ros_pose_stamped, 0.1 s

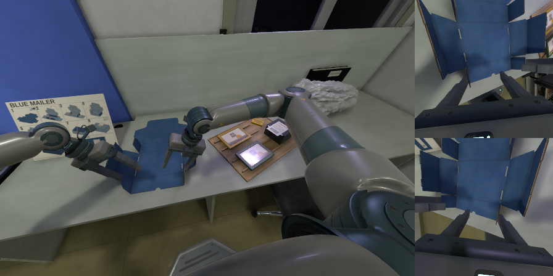R 480 -13 104, 8 43 -90, -16 -89 -44, 84. L 515 176 106, -8 -43 -90, -16 -88 44, 95. Base. Head -20 46. Camera 128 -28 613, 65 -24 -72, -34 -94 0
right_pose: {position: {x: 0.4803, y: -0.0135, z: 0.1041}, orientation: {x: -0.971, y: 0.088, z: -0.023, w: 0.223}}
right_gripper: {position: 0.0838}
left_pose: {position: {x: 0.5152, y: 0.1765, z: 0.1061}, orientation: {x: 0.970, y: -0.089, z: -0.019, w: 0.224}}
left_gripper: {position: 0.0954}
base: {forward: 0.0000, left: 0.0000, turn_left: 0.000}
head: {pan: -0.351, tilt: 0.800}

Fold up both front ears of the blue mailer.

right_pose: {position: {x: 0.4850, y: 0.0107, z: 0.0983}, orientation: {x: -0.951, y: 0.087, z: -0.028, w: 0.295}}
right_gripper: {position: 0.0679}
left_pose: {position: {x: 0.5108, y: 0.1540, z: 0.0991}, orientation: {x: 0.951, y: -0.087, z: -0.026, w: 0.297}}
left_gripper: {position: 0.0684}
